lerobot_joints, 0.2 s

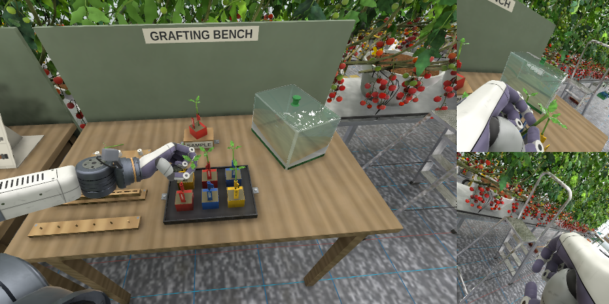R joints 66 72 -57 127 31 -88 75, 549 -376 287, 35 -19 -92, 81 -43 40, 5, tips 17 32 106, 18 62 108, 7 43 74, -10 40 66, -22 39 60. L joints -34 79 8 128 165 -7 -35, 436 215 196, 14 -90 -42, -98 -7 -18, 0, tips 17 -37 106, 19 -52 108, 7 -43 68, -10 -41 61, -21 -40 55. Torso joints 715. Base. Head 19 45. Camera 127 26 609, 67 23 -71, 32 -95 0
{"right_j1.pos": 65.9, "right_j2.pos": 72.4, "right_j3.pos": -57.1, "right_j4.pos": 127.1, "right_j5.pos": 30.9, "right_j6.pos": -88.1, "right_j7.pos": 74.9, "right_grip.pos": 6, "right_thumb_x.pos": 17.5, "right_thumb_y.pos": 32.2, "right_thumb_z.pos": 106.1, "right_index_x.pos": 17.8, "right_index_y.pos": 62.2, "right_index_z.pos": 107.6, "right_middle_x.pos": 6.5, "right_middle_y.pos": 43.2, "right_middle_z.pos": 73.7, "right_ring_x.pos": -10.1, "right_ring_y.pos": 39.9, "right_ring_z.pos": 65.8, "right_little_x.pos": -21.5, "right_little_y.pos": 38.9, "right_little_z.pos": 59.6, "left_j1.pos": -33.7, "left_j2.pos": 78.7, "left_j3.pos": 8.1, "left_j4.pos": 127.8, "left_j5.pos": 165.0, "left_j6.pos": -7.2, "left_j7.pos": -34.7, "left_grip.pos": 0, "left_thumb_x.pos": 17.5, "left_thumb_y.pos": -36.7, "left_thumb_z.pos": 106.2, "left_index_x.pos": 19.0, "left_index_y.pos": -52.2, "left_index_z.pos": 107.8, "left_middle_x.pos": 6.8, "left_middle_y.pos": -43.3, "left_middle_z.pos": 68.4, "left_ring_x.pos": -9.9, "left_ring_y.pos": -41.3, "left_ring_z.pos": 60.8, "left_little_x.pos": -21.4, "left_little_y.pos": -40.3, "left_little_z.pos": 55.2, "t1.pos": 714.8, "forward.pos": 0.0, "left.pos": 0.0, "turn_left.pos": 0.0, "pan.pos": 18.7, "tilt.pos": 44.9}

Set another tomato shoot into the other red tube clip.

{"right_j1.pos": 66.0, "right_j2.pos": 72.4, "right_j3.pos": -57.1, "right_j4.pos": 127.2, "right_j5.pos": 30.9, "right_j6.pos": -88.2, "right_j7.pos": 74.9, "right_grip.pos": 6, "right_thumb_x.pos": 17.5, "right_thumb_y.pos": 32.3, "right_thumb_z.pos": 106.1, "right_index_x.pos": 18.5, "right_index_y.pos": 62.4, "right_index_z.pos": 107.6, "right_middle_x.pos": 6.5, "right_middle_y.pos": 43.3, "right_middle_z.pos": 74.0, "right_ring_x.pos": -10.1, "right_ring_y.pos": 39.8, "right_ring_z.pos": 65.8, "right_little_x.pos": -21.5, "right_little_y.pos": 39.1, "right_little_z.pos": 59.2, "left_j1.pos": -38.6, "left_j2.pos": 74.7, "left_j3.pos": 12.2, "left_j4.pos": 127.4, "left_j5.pos": 165.3, "left_j6.pos": -6.7, "left_j7.pos": -32.7, "left_grip.pos": 0, "left_thumb_x.pos": 17.6, "left_thumb_y.pos": -38.6, "left_thumb_z.pos": 105.3, "left_index_x.pos": 19.0, "left_index_y.pos": -49.9, "left_index_z.pos": 106.7, "left_middle_x.pos": 6.7, "left_middle_y.pos": -43.4, "left_middle_z.pos": 68.4, "left_ring_x.pos": -10.0, "left_ring_y.pos": -41.2, "left_ring_z.pos": 61.2, "left_little_x.pos": -20.7, "left_little_y.pos": -39.5, "left_little_z.pos": 55.8, "t1.pos": 714.8, "forward.pos": 0.0, "left.pos": 0.0, "turn_left.pos": 0.0, "pan.pos": 18.6, "tilt.pos": 44.9}
